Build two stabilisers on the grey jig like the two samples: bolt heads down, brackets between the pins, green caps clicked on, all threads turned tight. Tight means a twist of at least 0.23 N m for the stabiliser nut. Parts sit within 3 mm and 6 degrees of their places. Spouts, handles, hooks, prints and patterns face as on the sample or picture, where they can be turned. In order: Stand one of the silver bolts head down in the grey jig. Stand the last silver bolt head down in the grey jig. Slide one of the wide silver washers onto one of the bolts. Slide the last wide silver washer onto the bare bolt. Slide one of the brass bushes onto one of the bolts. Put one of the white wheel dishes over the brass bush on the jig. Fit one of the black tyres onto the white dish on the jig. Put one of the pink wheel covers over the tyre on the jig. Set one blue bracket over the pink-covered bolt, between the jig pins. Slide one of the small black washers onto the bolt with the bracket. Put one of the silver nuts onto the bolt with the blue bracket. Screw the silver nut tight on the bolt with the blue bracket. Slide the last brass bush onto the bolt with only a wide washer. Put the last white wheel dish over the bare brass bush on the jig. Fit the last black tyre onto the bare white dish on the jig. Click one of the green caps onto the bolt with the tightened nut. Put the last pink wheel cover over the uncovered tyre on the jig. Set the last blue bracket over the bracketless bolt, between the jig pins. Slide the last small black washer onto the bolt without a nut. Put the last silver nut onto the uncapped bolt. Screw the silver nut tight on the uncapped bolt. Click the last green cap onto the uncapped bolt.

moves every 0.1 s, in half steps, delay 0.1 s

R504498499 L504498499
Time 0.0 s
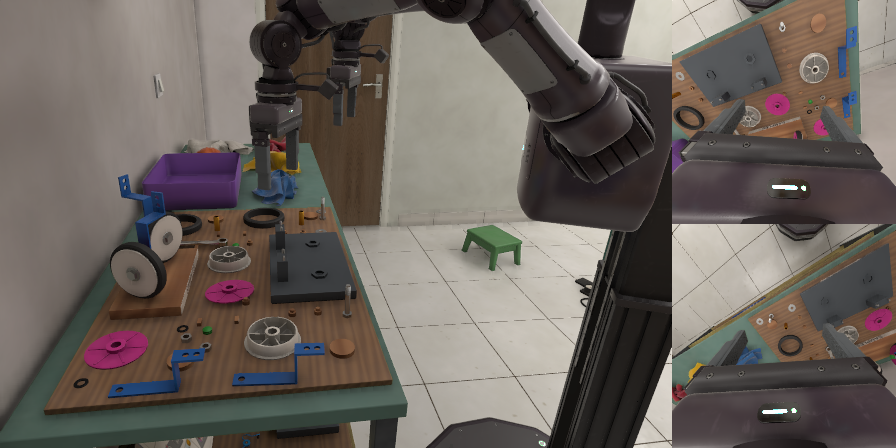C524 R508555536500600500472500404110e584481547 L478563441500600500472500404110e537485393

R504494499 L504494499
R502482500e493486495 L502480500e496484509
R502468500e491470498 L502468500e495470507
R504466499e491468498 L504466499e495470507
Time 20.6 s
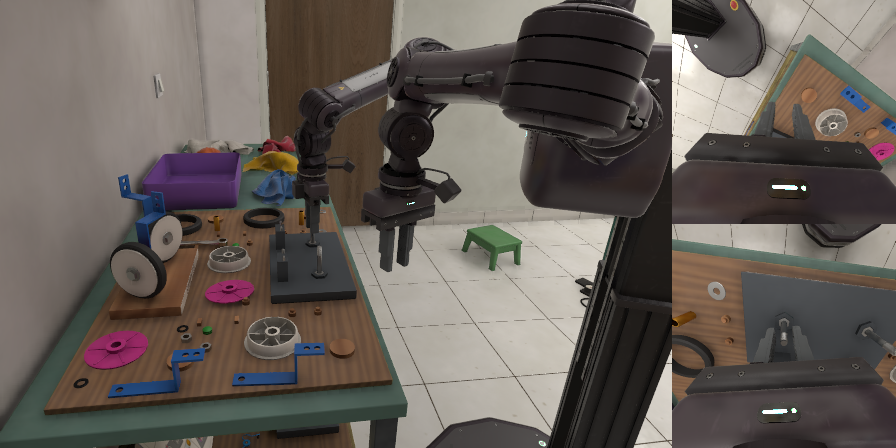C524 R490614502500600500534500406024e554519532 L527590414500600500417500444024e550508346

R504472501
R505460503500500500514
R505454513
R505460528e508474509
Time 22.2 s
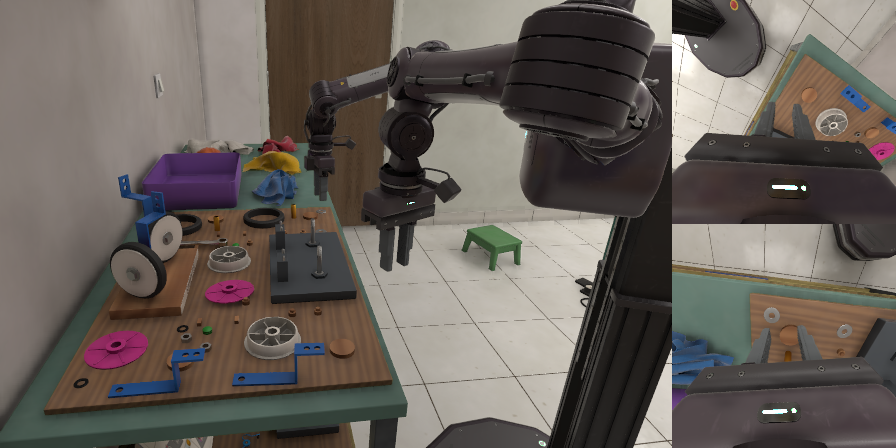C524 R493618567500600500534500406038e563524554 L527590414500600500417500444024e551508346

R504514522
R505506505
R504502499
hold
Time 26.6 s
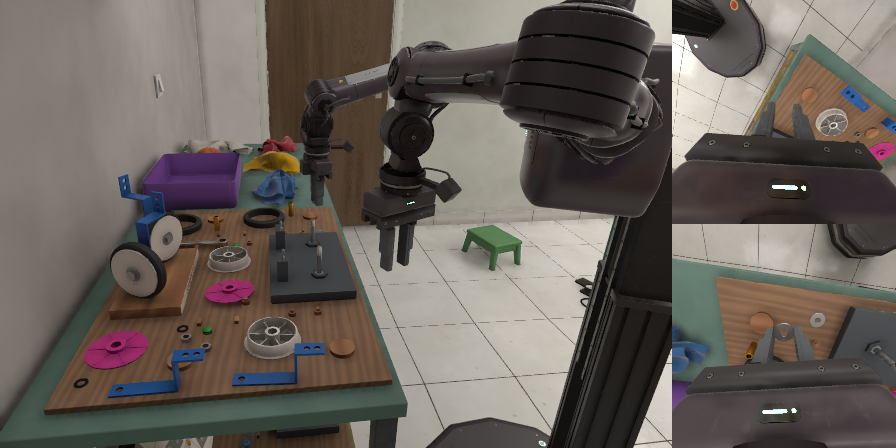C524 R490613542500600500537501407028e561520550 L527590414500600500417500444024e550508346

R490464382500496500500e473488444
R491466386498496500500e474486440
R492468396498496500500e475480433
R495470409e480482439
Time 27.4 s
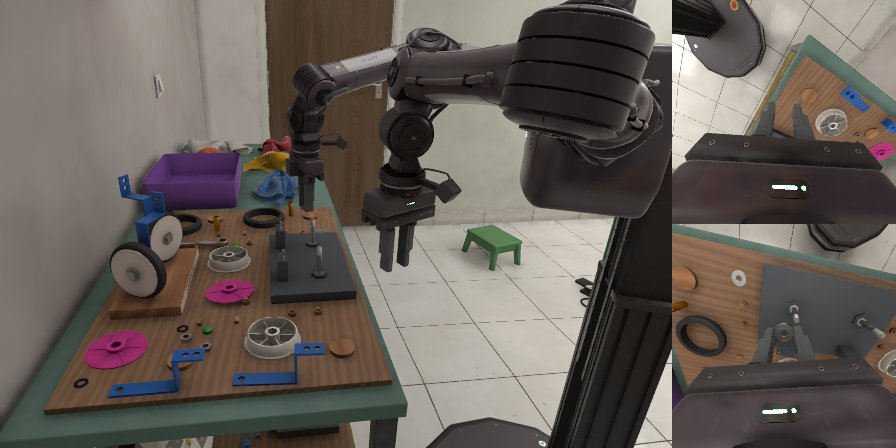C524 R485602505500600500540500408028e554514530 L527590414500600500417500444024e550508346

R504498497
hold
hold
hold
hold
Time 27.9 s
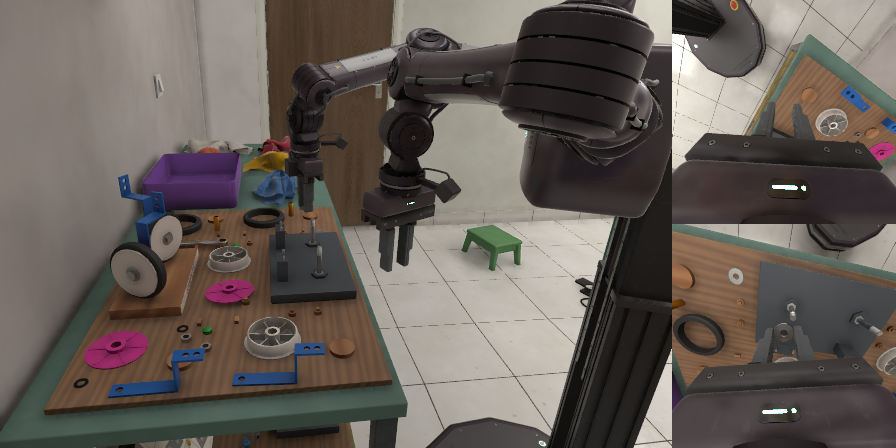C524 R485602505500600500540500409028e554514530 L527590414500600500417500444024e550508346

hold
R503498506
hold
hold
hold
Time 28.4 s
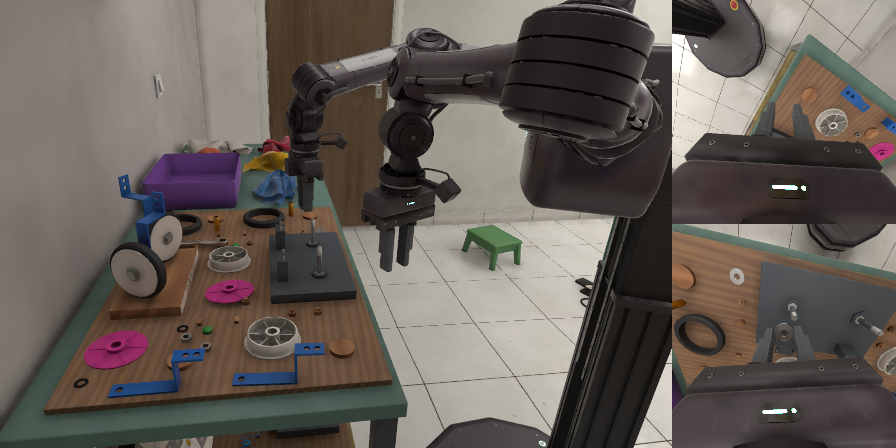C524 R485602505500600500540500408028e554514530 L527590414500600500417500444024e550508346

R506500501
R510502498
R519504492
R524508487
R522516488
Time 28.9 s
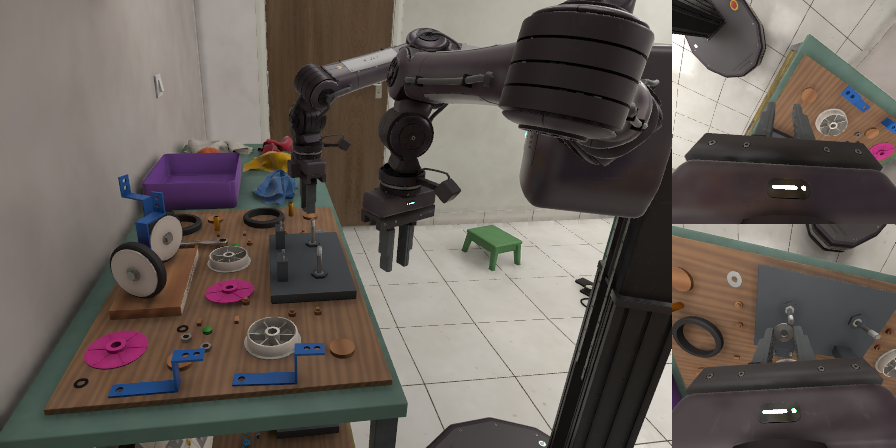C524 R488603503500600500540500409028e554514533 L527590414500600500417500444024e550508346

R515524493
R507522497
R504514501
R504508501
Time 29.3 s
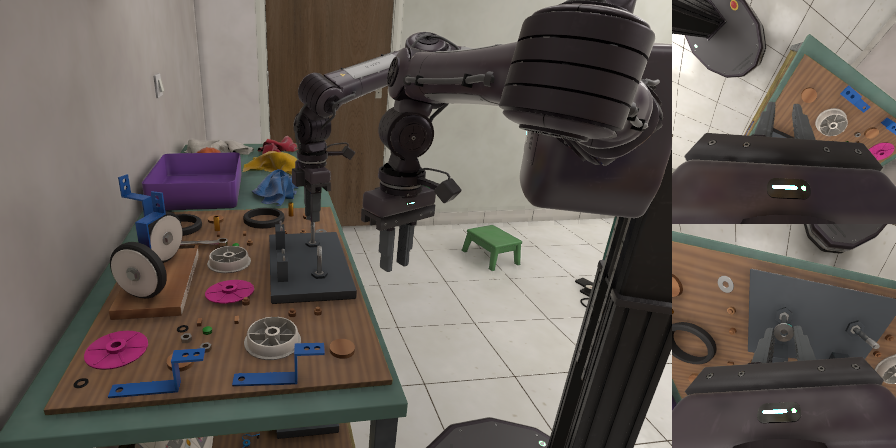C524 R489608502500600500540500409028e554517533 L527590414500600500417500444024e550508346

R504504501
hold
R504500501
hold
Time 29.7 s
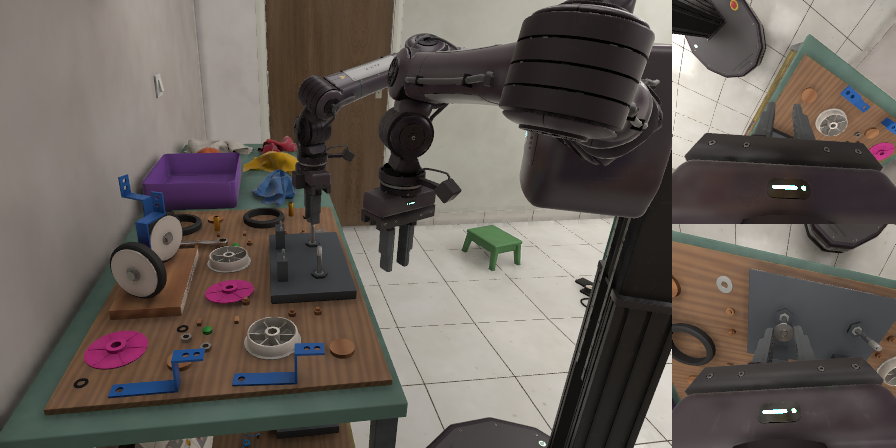C524 R490608502500600500540500408028e554517533 L527590414500600500417500444024e550508346

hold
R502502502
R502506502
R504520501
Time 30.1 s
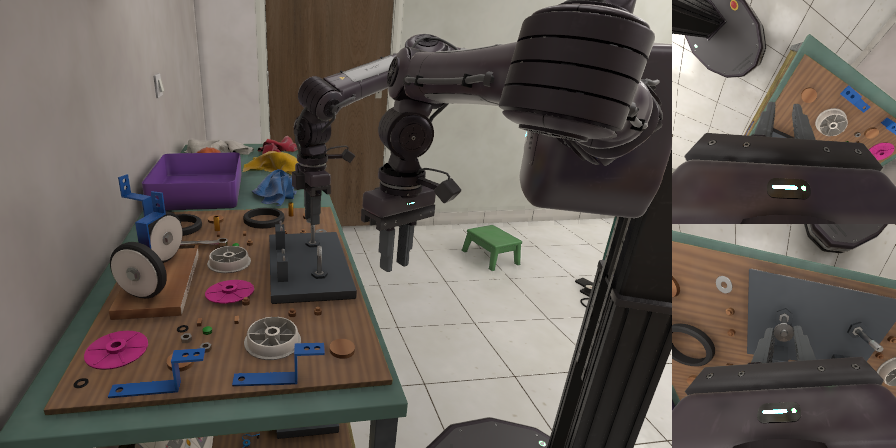C524 R489610502500600500540500408028e554518533 L527590414500600500417500444024e550508346

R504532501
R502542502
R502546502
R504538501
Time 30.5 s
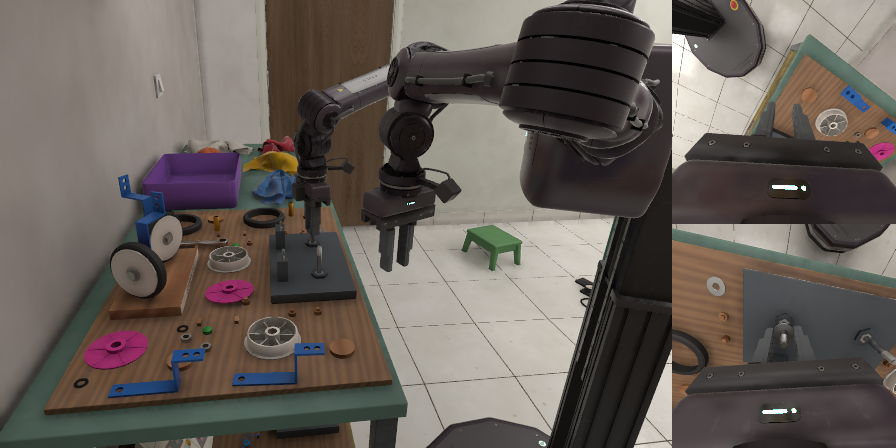C524 R490619502500600500540500408028e553523532 L527590414500600500417500444024e550508346

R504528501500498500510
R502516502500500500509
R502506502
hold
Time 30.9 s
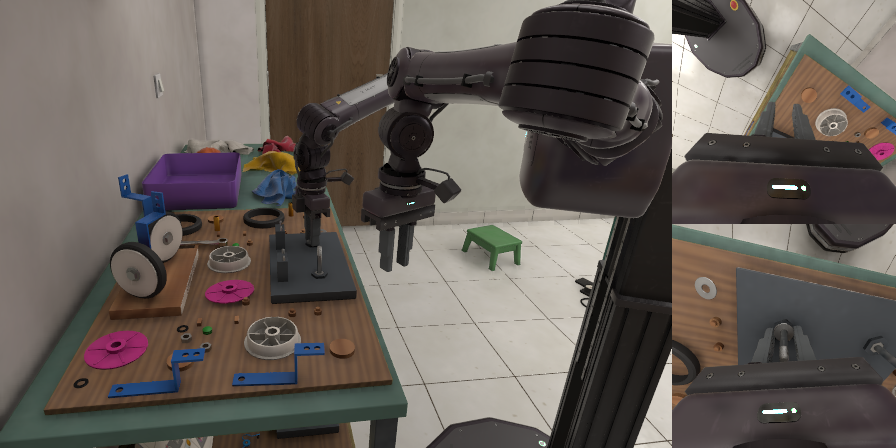C524 R489623502500600500540500409033e553526531 L527590414500600500417500444024e550508346

R504500501
hold
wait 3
R504494501
R504488501
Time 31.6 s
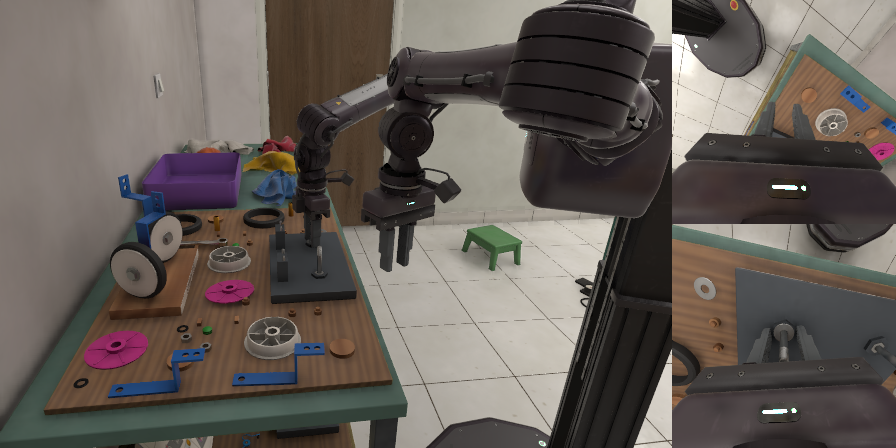C524 R490623502500600500540500409037e553526531 L527590414500600500417500444024e550508346

R503472504e498480500
R502454502
R504434501
R505426503
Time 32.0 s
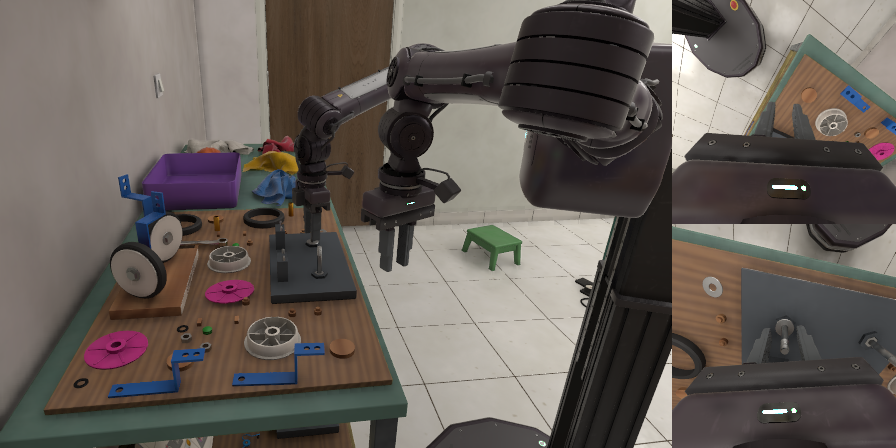C524 R489616502500600500540500409037e554520533 L527590414500600500417500444024e550508346

R505432513
R507450525e510464512
R509478549e513476524
R513506571e515498538
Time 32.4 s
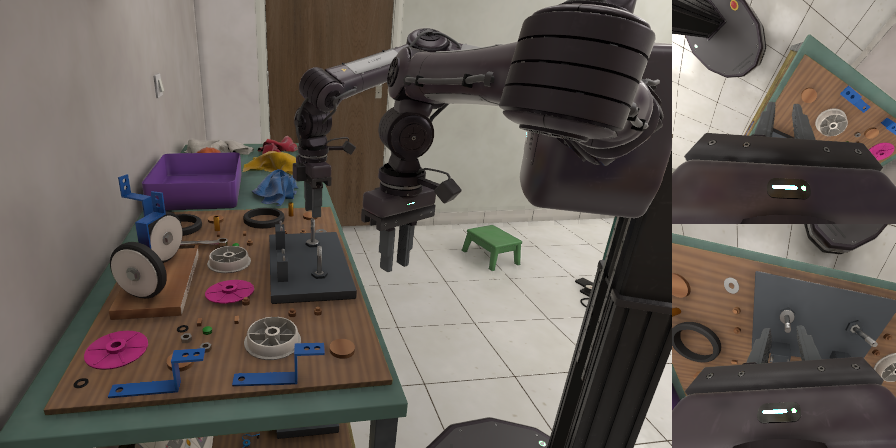C524 R490603506500600500540500409037e556512537 L527590414500600500417500444024e550508346

R516532586e517514546
R516546593
R516552583
R512550565
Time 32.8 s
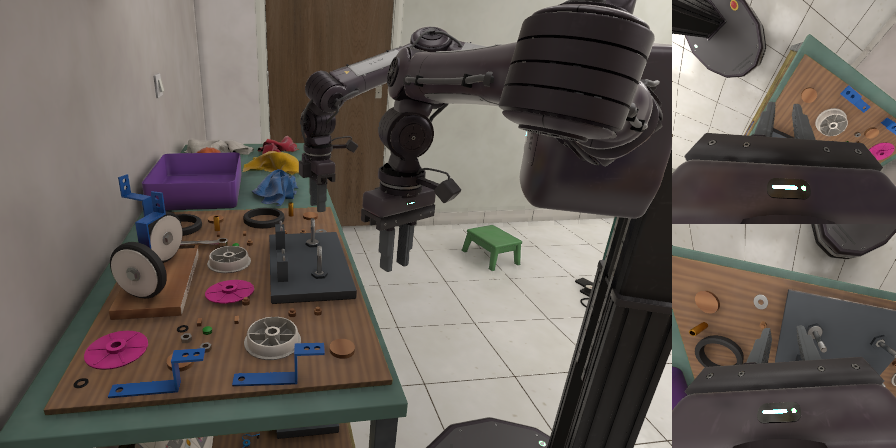C524 R493611525500600500540500408037e560516548 L527590414500600500417500444024e550508346

R508544543
R506534523
R504520509
R503510504
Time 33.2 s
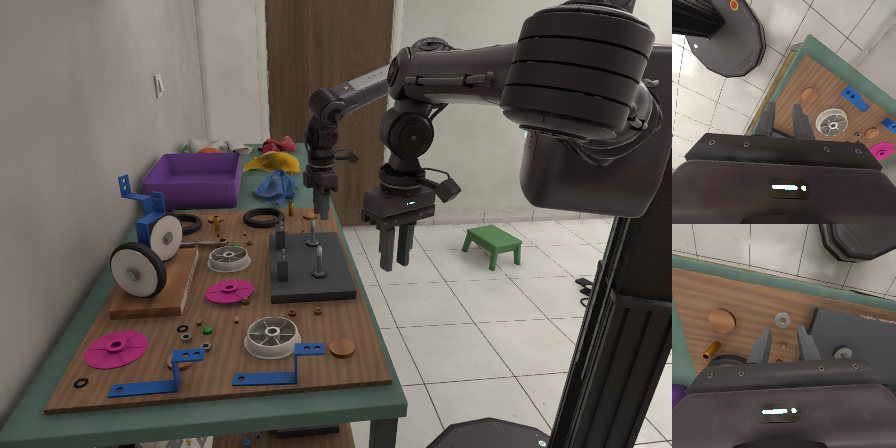C524 R494620533500600500540500409037e561520550 L527590414500600500417500444024e551508346

hold
R504500501
hold
hold
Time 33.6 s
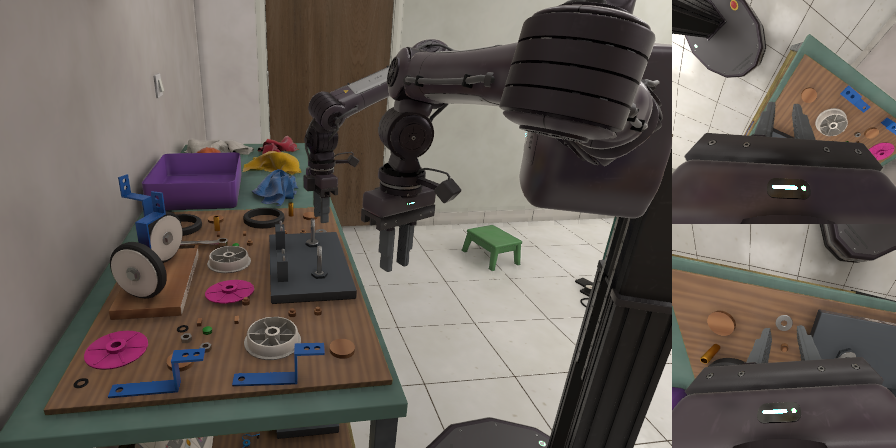C524 R494621533500600500540500409037e561521550 L527590414500600500417500444024e551508346

hold
hold
R502498500
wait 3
R504502501
R504508501
R504520501
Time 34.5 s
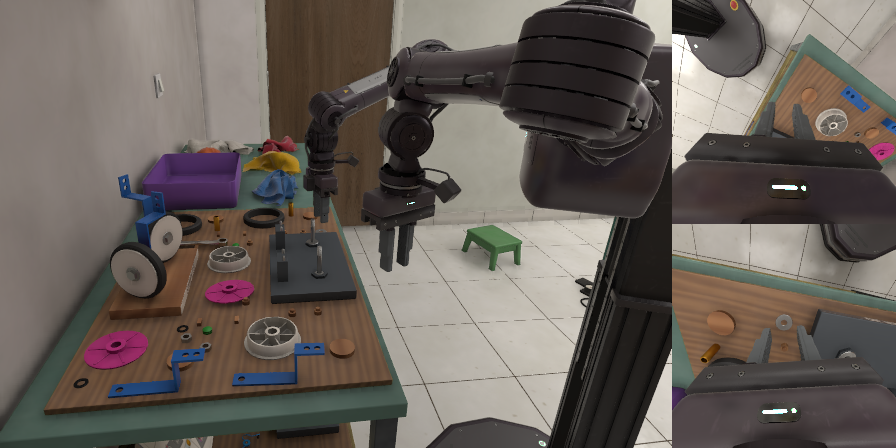C524 R494621533500600500540500409037e561521550 L527590414500600500417500444024e551508346

R502532502
R502536502
R504534501
R504522501
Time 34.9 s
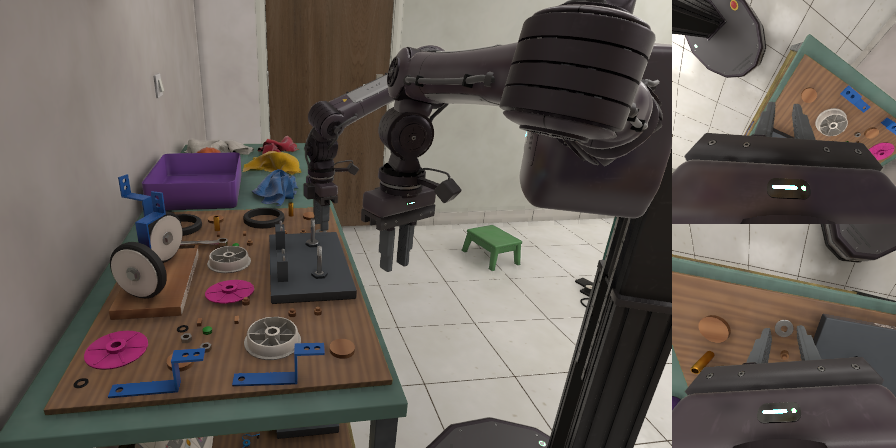C524 R494628533500600500540500408037e560526548 L527590414500600500417500444024e551508346

R504508499
R502502500
hold
hold
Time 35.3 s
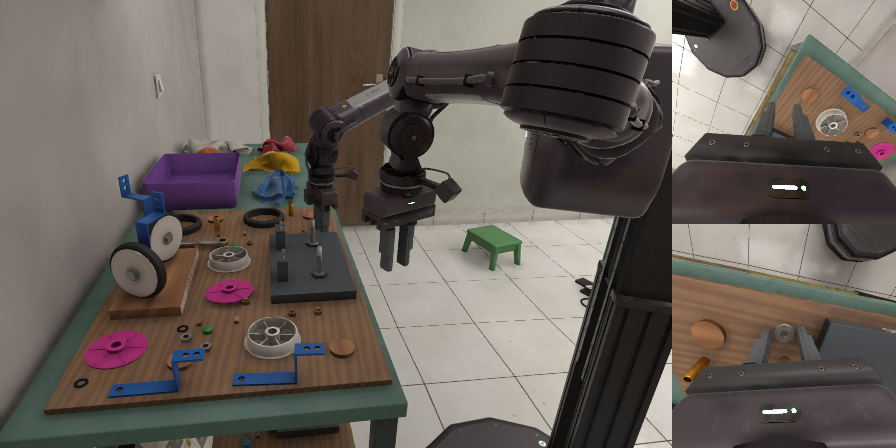C524 R494630533500600500540500409036e560527548 L527590414500600500417500444024e550508346

R502502502500500500488
hold
hold
hold
hold
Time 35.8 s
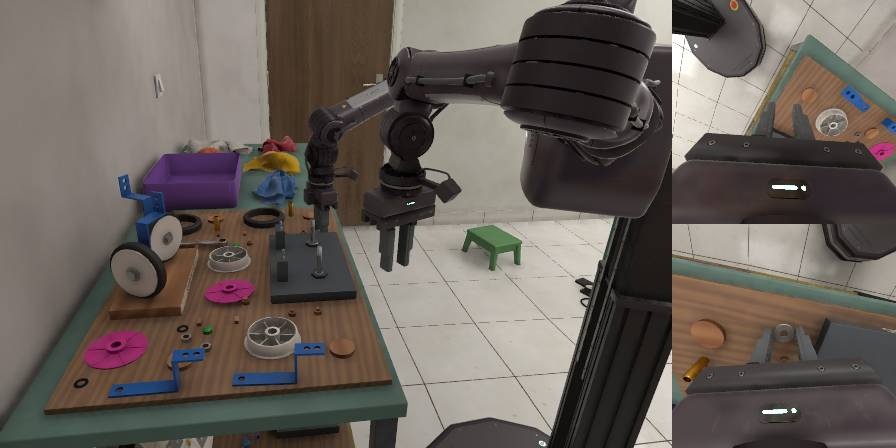C524 R494630533500600500541500409027e560527548 L527590414500600500417500444024e550508346

hold
hold
R504502501500500502496
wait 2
R504498501
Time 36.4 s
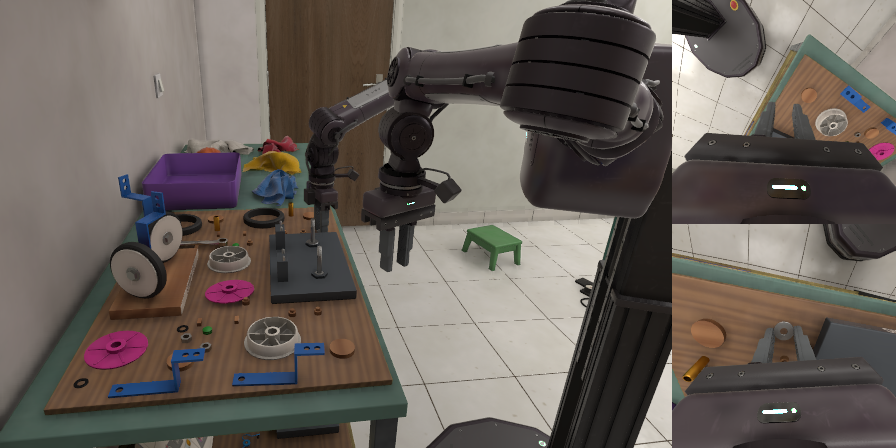C524 R494630533499600500541500409028e560527549 L527590414500600500417500444024e550508346

R504490501
R502468500e498476498
R501442496500498500500
R502420479
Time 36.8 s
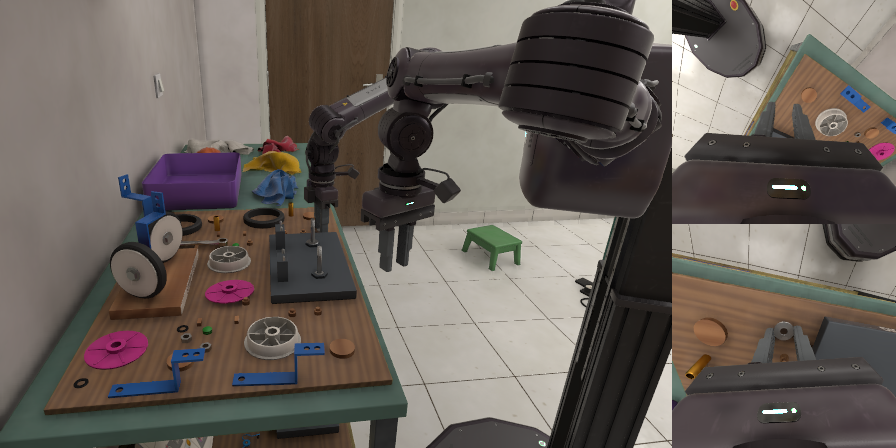C524 R494625533499600500541501409028e561522549 L527590414500600500417500444024e551508346

R503408461500496498500
R500416435500490498500
R495436407498488500500
R495462389500486500500e474482436
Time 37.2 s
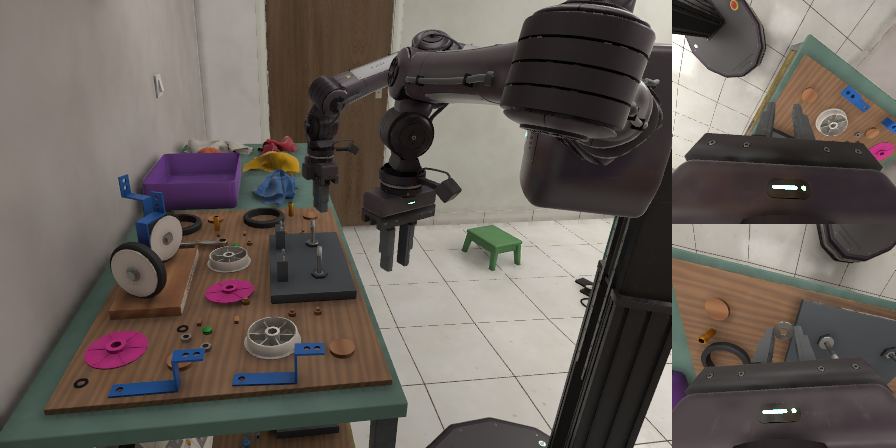C524 R493608522500600500546500411028e560513545 L527590414500600500417500444024e550508346

R493480379500484500500e469494420
R495488377500484500500e472500416
R496492381500484500500
R496492391498486500500
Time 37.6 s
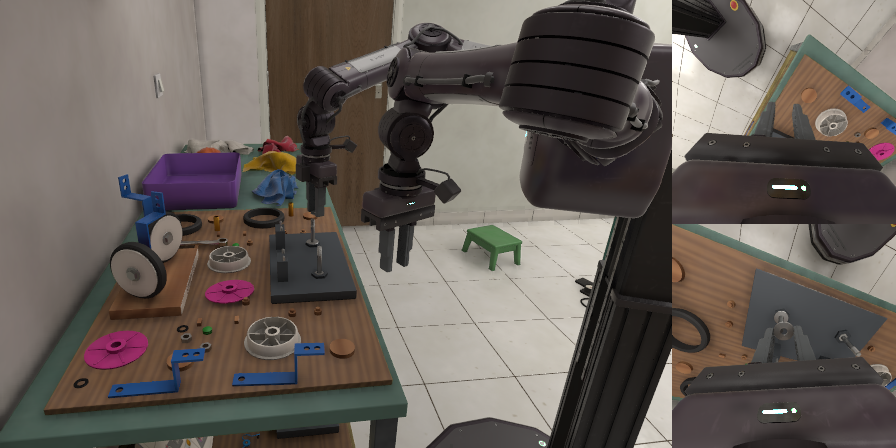C524 R491603495500600500556500417028e554512527 L527590414500600500417500444024e550508346

R496494405498488500500
R499496429498490502500
R501496453500492502500
R501496475
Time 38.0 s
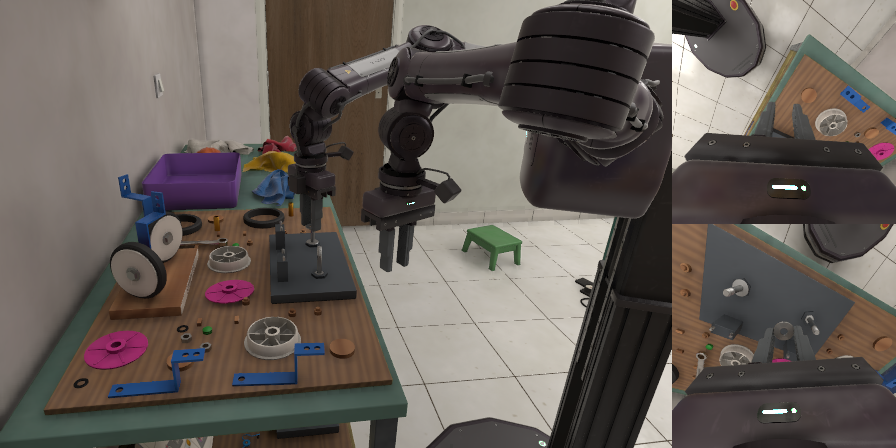C524 R490602476500600500563500422028e552513514 L527590414500600500417500444024e550508346

R502498489
hold
hold
hold
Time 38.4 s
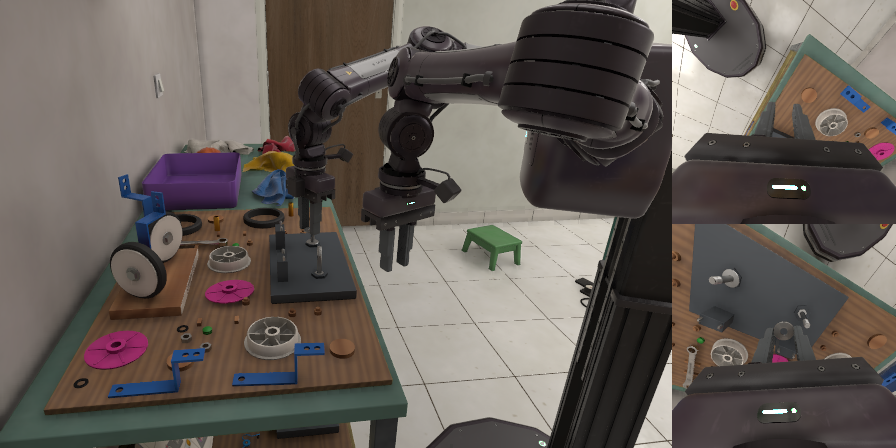C524 R490602473500600500564500423028e552514512 L527590414500600500417500444024e550508346

hold
R506498497
R511498492
R518498478
R524500467
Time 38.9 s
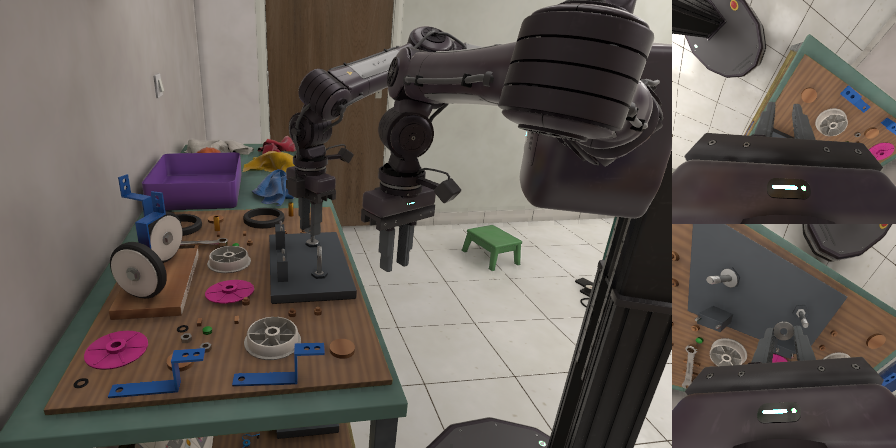C524 R491602471500600500564500423028e552514512 L527590414500600500417500444024e550508346

R524512467
R518524476
R510526488
R506522499
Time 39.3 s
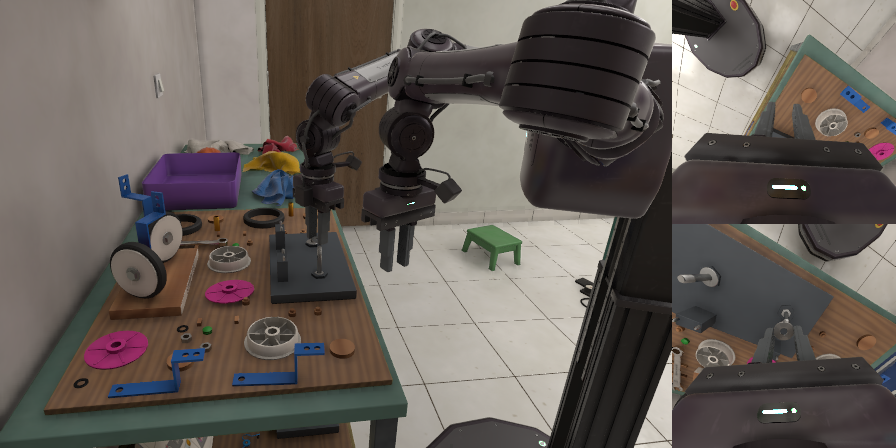C524 R494606465500600500564500423028e551516509 L527590414500600500417500444024e550508346

R505512503
R503506504
hold
hold
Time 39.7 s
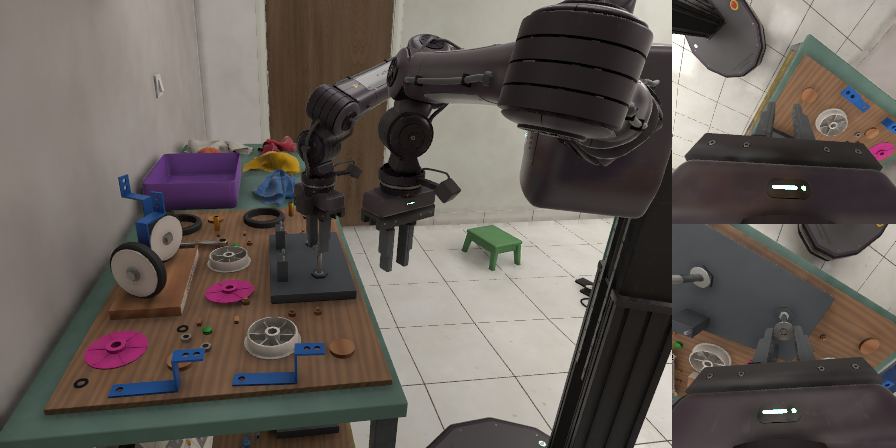C524 R494609465500600500564500423028e551518509 L527590414500600500417500444024e550508346

hold
R504498501
hold
R504502501
R502508502
R502520502
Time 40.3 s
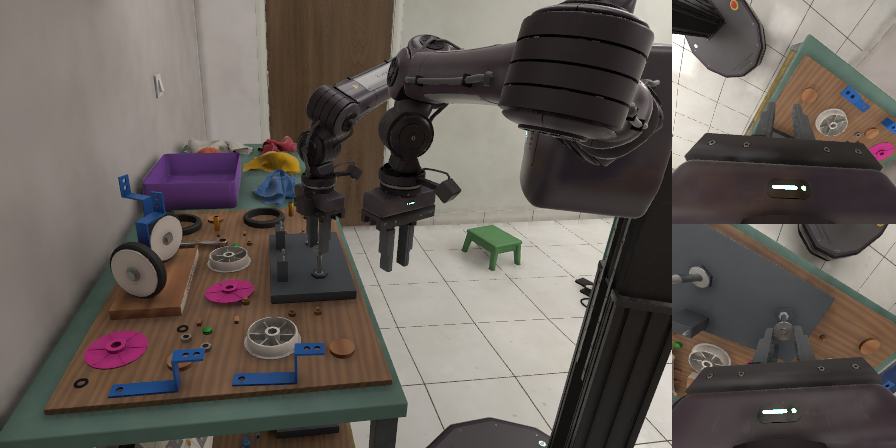C524 R495609465500600500564500423028e551518509 L527590414500600500417500444024e550508346

R504532501e499516486
R505542503
R504544501
R504538501
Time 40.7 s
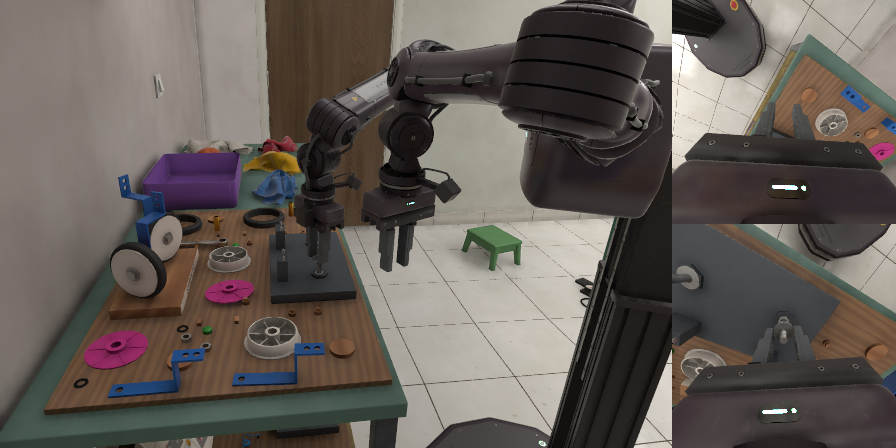C524 R495617465500600500564500423028e551523508 L527590414500600500417500444024e550508346

R502528502500500500510
R502516502500500500509
R504508501
hold
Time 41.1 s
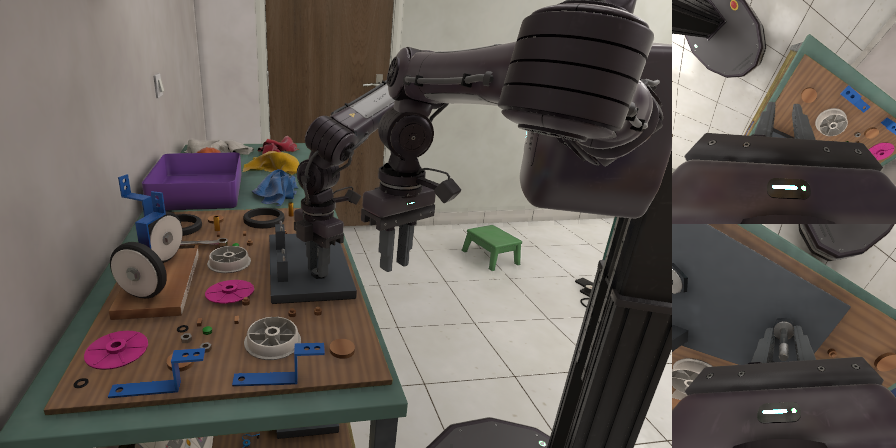C524 R494623465500600500564500423028e551526506 L527590414500600500417500444024e550508346

hold
hold
hold
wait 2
R502494502
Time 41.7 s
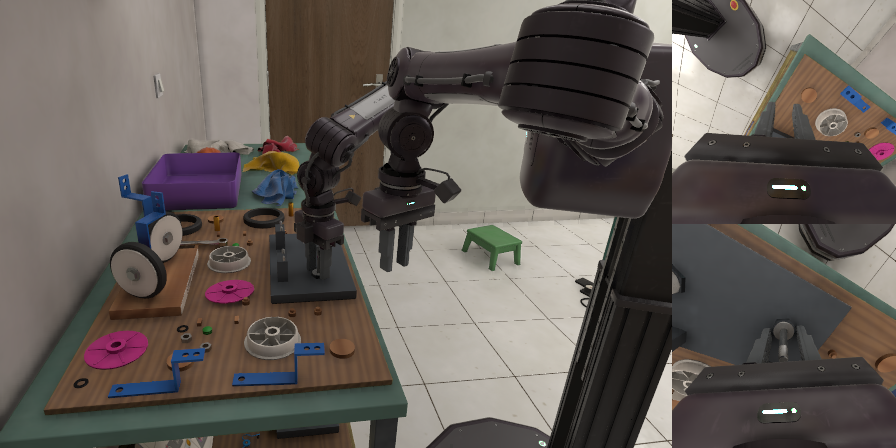C524 R495623465500600500564500423037e551526507 L527590414500600500417500444024e550508346

R502488502
R504472501
R505454503
R505438503
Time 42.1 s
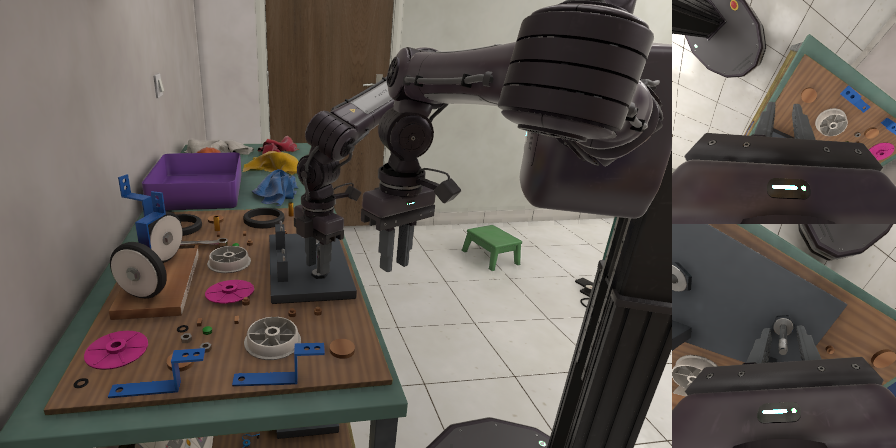C524 R494617465500600500564500423037e551522508 L527590414500600500417500444024e550508346

R504432501
R505440503
R503456504
R502474502
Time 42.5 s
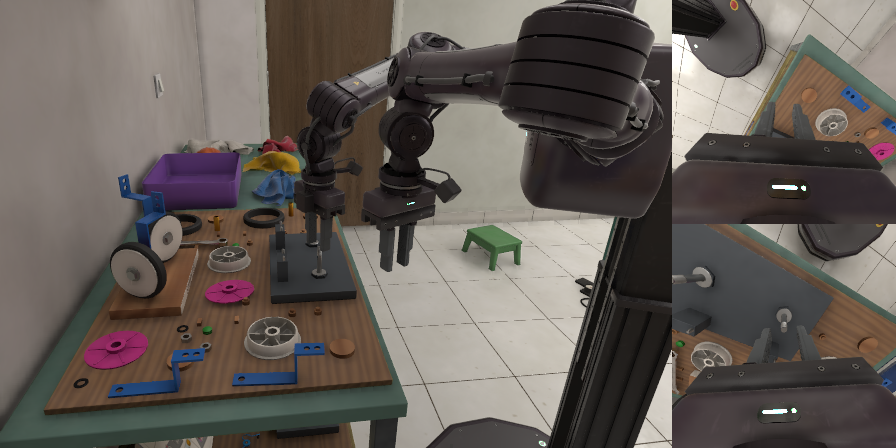C524 R494605465500600500564500423037e551515510 L527590414500600500417500444024e550508346

R504488501
hold
hold
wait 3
B502496506
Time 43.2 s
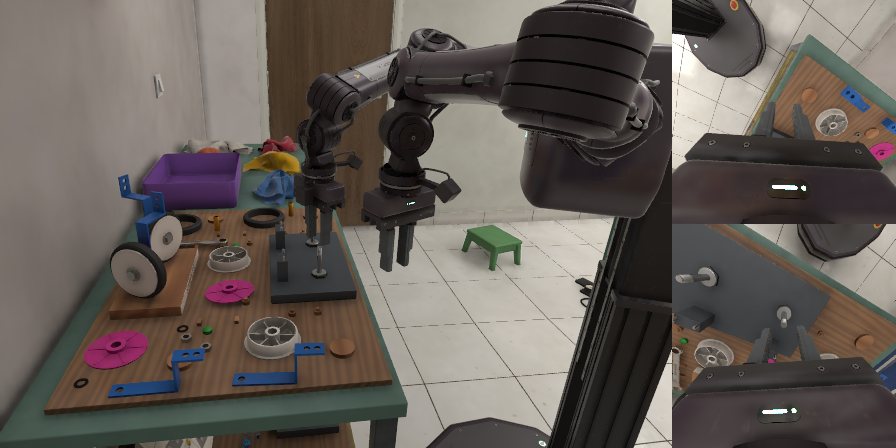C524 R494603465500600500564500423037e552515510 L527590414500600500417500444024e550508346

B507490517
B512482529
B516475540
B521469550
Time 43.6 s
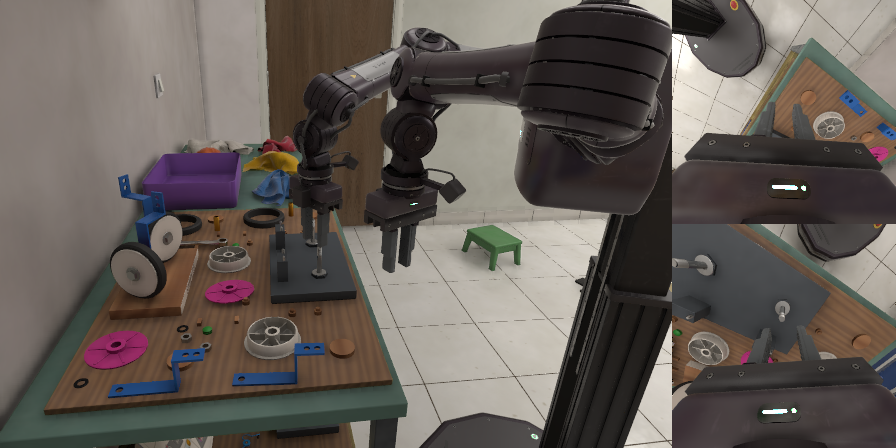C524 R491603462500600500570500428037e545515512 L528590414500600500422500437024e556508349

B525465558
B528461565
B530458571
B532456575
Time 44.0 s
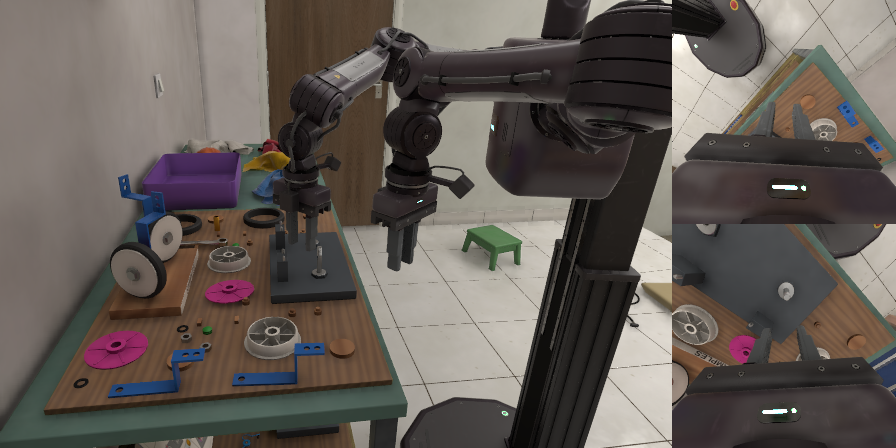C524 R485603455500600500583500444037e527515514 L531590415500600500436500423024e571508356

B532456576
B532456575
R502498502 B531457573
B529459569
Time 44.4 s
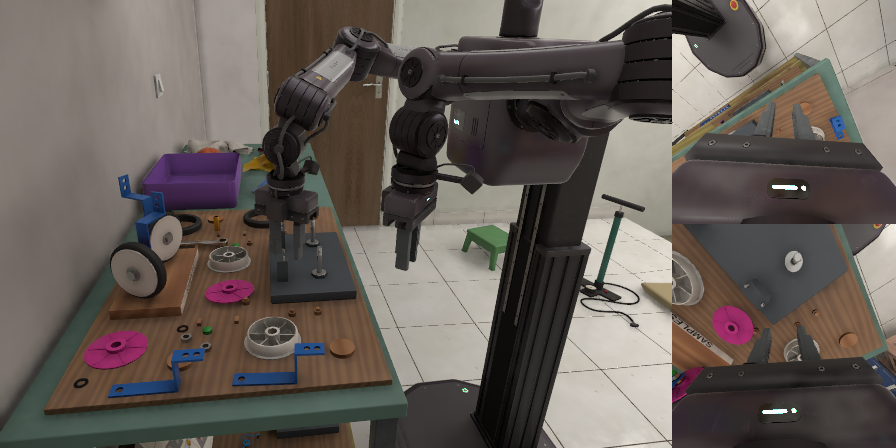C524 R479603444500600500593500464037e507515511 L533590416500600500456500410024e586508368

B526463562
B523467555
B519472546
B514478536
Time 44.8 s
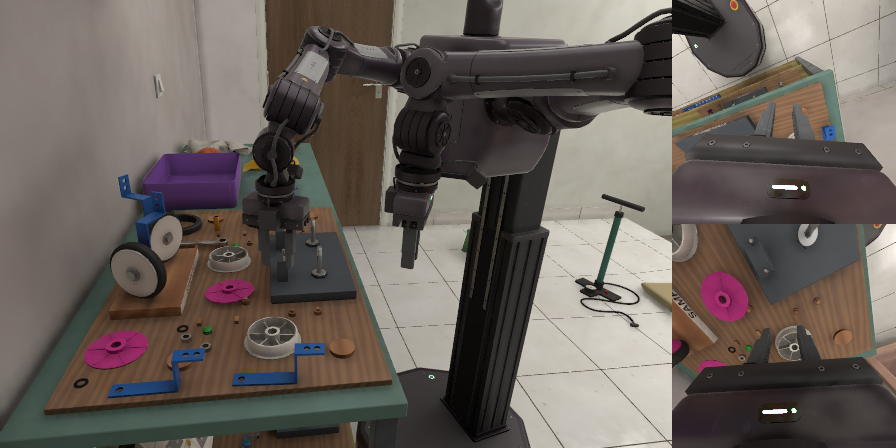C524 R476604436500600500598500481037e492515507 L534590418500600500472500404024e596508380

B510485525
B505492513
hold
hold
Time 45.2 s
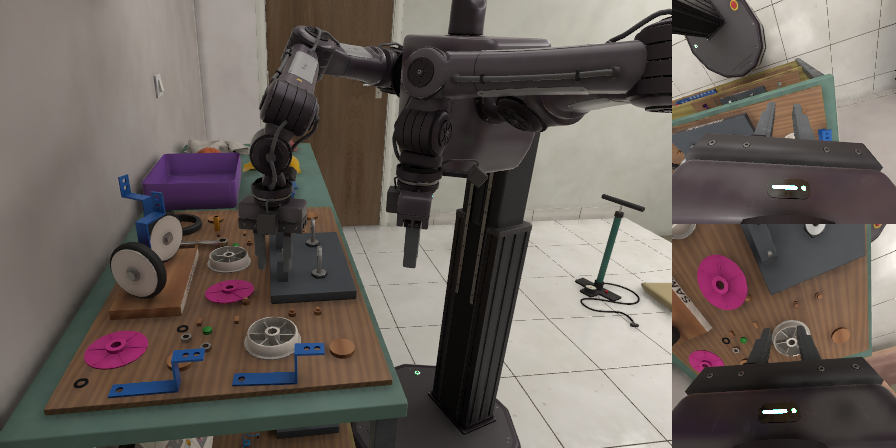C524 R476603434500600500599500486037e488515505 L535590418500600500477500403024e598508383

hold
hold
hold
R498500509
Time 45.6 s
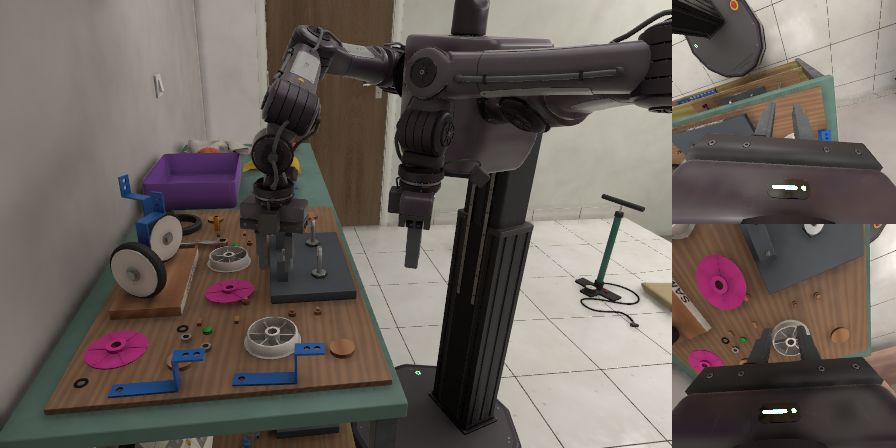C524 R476603434500600500599500486037e488515505 L535590418500600500477500403024e597508383

R496498513500500500490
R491500526
R480502546
R466506569
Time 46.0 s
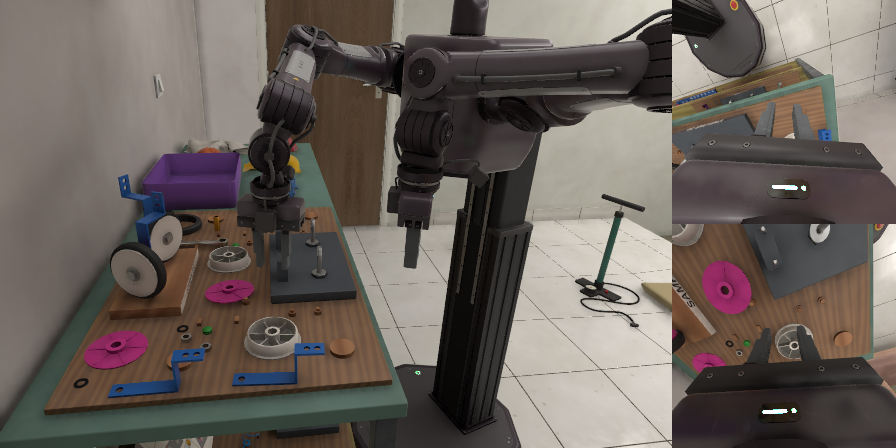C524 R473604439500600500599500486037e484514511 L535590418500600500477500403024e597508383

R454508588
R448510601e452494582
R447512608e458494589
R447510608e466496588
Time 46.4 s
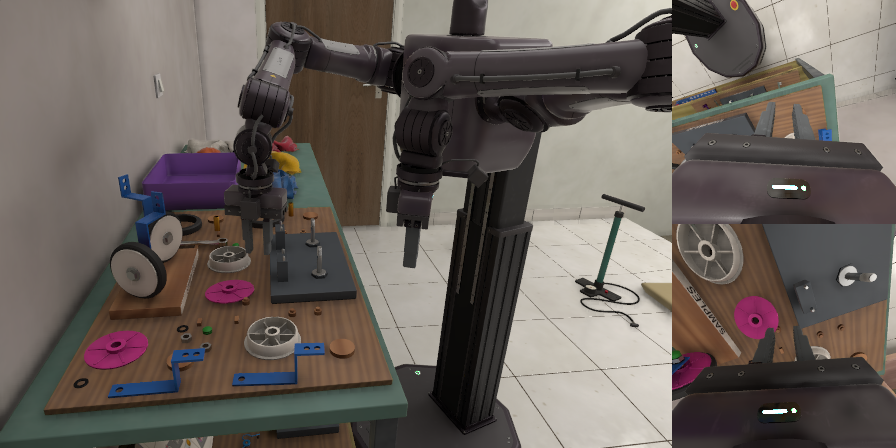C524 R462606460500600500599500486027e473512530 L535590418500600500476500403024e597508383

R445510608e474498586
R445512608e480500587
R445512606e487500582
R445510606e493500579
